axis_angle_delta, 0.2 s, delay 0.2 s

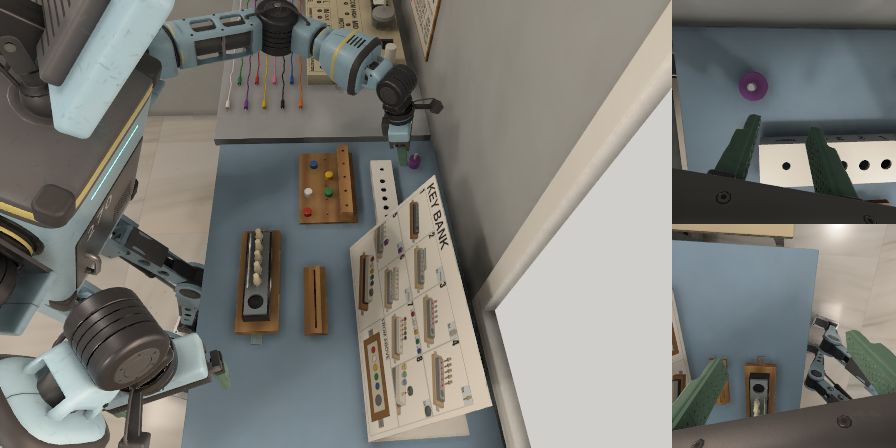R 394 -331 305, 0 -1 -100, -87 -50 0, 110. L 652 374 77, 23 -2 -97, 1 -100 2, 44. Base. Camera 609 -436 920, -9 55 -83, 98 19 2

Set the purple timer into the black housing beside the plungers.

right position: 0.0 0.0 0.0
left position: 2.7 4.2 -0.8; rotation: 0.18 -0.71 -0.68 2.4
base: 0.0 0.0 0.0
